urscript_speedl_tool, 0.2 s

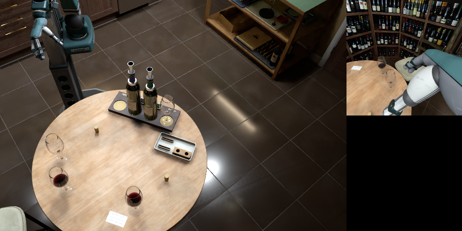R -498 964 1026, 47 82 -33, -57 0 -82, 94, tips 15 -8 124, 21 101 126, 4 101 125. Base. Camera 1451, 4 81 58, 100 -4 0

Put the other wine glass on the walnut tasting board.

speedl(in_tool([-0.009, 0.015, 0.018, -0.02, 0.02, 0.01]), a=5)
rq_move(3)
set_thumb([0.000, -0.010, -0.003])
set_index([0.000, 0.010, -0.003])
set_middle([0.000, 0.010, 0.000])
set_base([0.000, 0.000, 0.00])
